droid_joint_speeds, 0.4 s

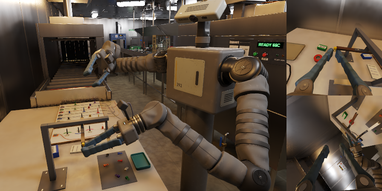R joints 71 64 -53 135 81 -54 -19, 519 -112 351, 65 67 -35, -53 7 -85, 39. L joints 33 28 -44 123 26 -79 -116, 620 71 167, 90 -28 -34, -30 -95 -2, 9. Camera 771 606 501, -54 -79 -29, -82 57 -1

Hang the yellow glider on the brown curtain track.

[0.00, 0.00, 0.00, 0.00, 0.00, 0.00, 0.00, 0.69, 0.00, -0.03, -0.01, 0.01, -0.01, -0.03, 0.01, 0.93]
